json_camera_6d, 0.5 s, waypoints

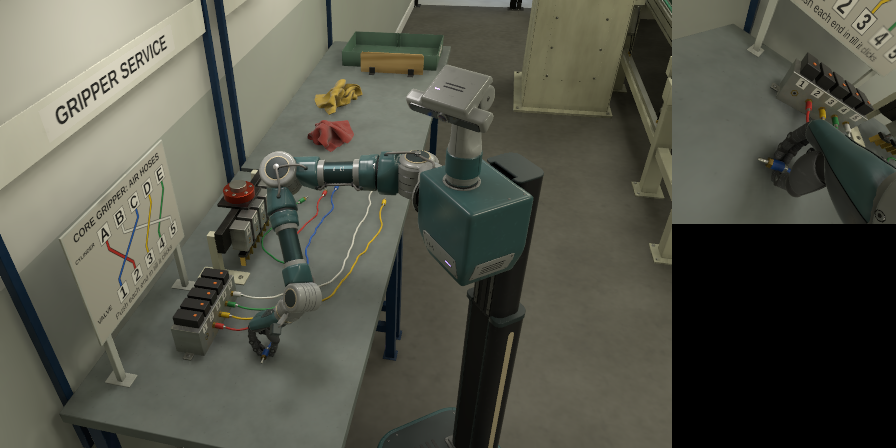R -183 325 1532, -1 85 52, -92 -22 33, 15, tips 14 29 125, 24 58 126, 6 60 125, -10 40 66, -21 39 59. Base. Camera 1164, -4 -81 -58
{"arm": {"position": [-0.183, 0.325, 1.532], "rotation": [-0.398, 0.479, -0.783, -0.917, -0.216, 0.335], "gripper": 0.015, "thumb": [0.014, 0.029, 0.125], "index": [0.024, 0.058, 0.126], "middle": [0.006, 0.060, 0.125], "ring": [-0.010, 0.040, 0.066], "little": [-0.021, 0.039, 0.059]}, "base": [0.000, 0.000, 0.000]}

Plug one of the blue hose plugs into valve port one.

{"arm": {"position": [-0.184, 0.326, 1.535], "rotation": [-0.399, 0.480, -0.781, -0.917, -0.219, 0.333], "gripper": 0.000, "thumb": [0.016, 0.043, 0.121], "index": [0.023, 0.051, 0.123], "middle": [0.006, 0.054, 0.124], "ring": [-0.010, 0.040, 0.066], "little": [-0.021, 0.039, 0.058]}, "base": [0.000, 0.000, 0.000]}
